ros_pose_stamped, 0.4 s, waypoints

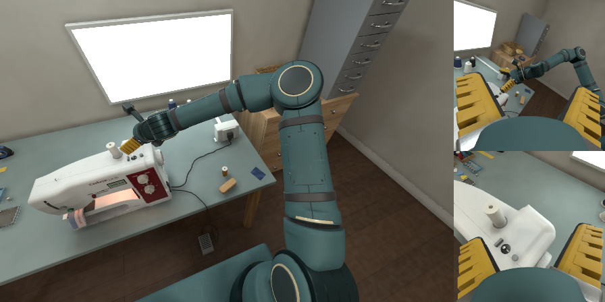R 617 94 359, 62 52 -58, 71 -69 14, 87. L 442 323 608, 42 -90 -7, -87 -42 25, 87. Camera 83 -29 793, 61 -24 -75, -37 -93 0
right_pose: {position: {x: 0.6174, y: 0.0944, z: 0.3593}, orientation: {x: -0.807, y: -0.373, z: -0.442, w: 0.119}}
right_gripper: {position: 0.0870}
left_pose: {position: {x: 0.4421, y: 0.3229, z: 0.6078}, orientation: {x: 0.662, y: -0.311, z: 0.523, w: 0.437}}
left_gripper: {position: 0.0870}

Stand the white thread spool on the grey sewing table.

right_pose: {position: {x: 0.5819, y: 0.1646, z: 0.3687}, orientation: {x: -0.870, y: -0.259, z: -0.401, w: 0.121}}
left_pose: {position: {x: 0.4419, y: 0.3228, z: 0.6080}, orientation: {x: 0.662, y: -0.312, z: 0.524, w: 0.437}}
